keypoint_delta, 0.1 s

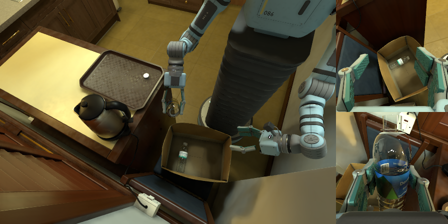R -40 604 296, -12 61 -79, -99 -12 6, 56. L 219 677 183, -75 60 28, 55 33 77, 88. Camera 1720, -9 90 42, 100 10 0

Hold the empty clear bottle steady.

R516523474565488520577501477 L542530493474465515497493491
